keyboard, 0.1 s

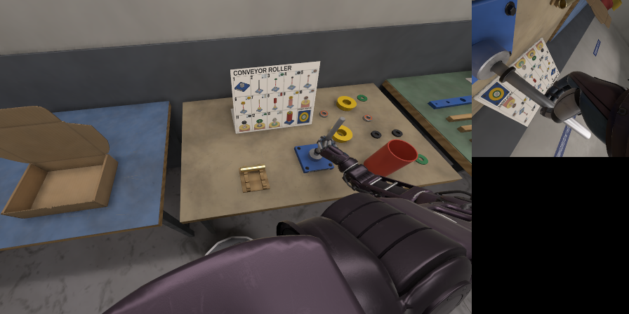R 365 541 414, 17 2 99, -99 -1 17, 14, tips 12 25 104, 19 51 106, 5 52 105, -8 36 47, -18 35 42. Base. Camera 694, 0 85 52, 100 0 0

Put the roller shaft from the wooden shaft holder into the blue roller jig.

> a1 f5 k1 x14
